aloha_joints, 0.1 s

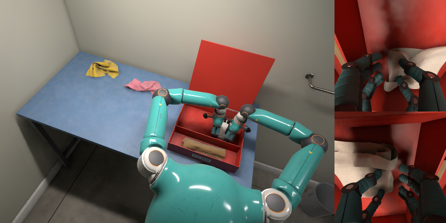R joints 115 55 -88 103 -75 71 70, 475 -65 44, -6 15 -99, -100 1 6, 34, tips 0 -26 145, 12 25 146, -12 25 146. L joints 110 43 -77 95 -80 79 75, 475 -4 48, -7 -15 -99, 100 -1 -7, 35, tips 0 27 145, 12 -25 147, -12 -25 146. Torso joints 417. Base. Camera -242 120 1053, 59 15 -79, 33 -94 7
[1.915, 0.751, -1.345, 1.659, -1.400, 1.386, 1.301, 0.28, 0.000, 0.027, 0.145, 0.012, -0.025, 0.147, -0.012, -0.025, 0.146, 2.005, 0.960, -1.536, 1.792, -1.309, 1.246, 1.222, 0.27, 0.000, -0.026, 0.145, 0.012, 0.025, 0.146, -0.012, 0.025, 0.146, 0.417, 0.000, 0.000, 0.000]

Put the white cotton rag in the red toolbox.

[1.954, 0.783, -1.320, 1.678, -1.380, 1.419, 1.305, 0.28, 0.000, 0.027, 0.146, 0.012, -0.025, 0.147, -0.012, -0.026, 0.147, 2.042, 0.975, -1.513, 1.790, -1.284, 1.285, 1.219, 0.27, 0.000, -0.027, 0.146, 0.012, 0.025, 0.147, -0.012, 0.026, 0.146, 0.417, 0.000, 0.000, 0.000]
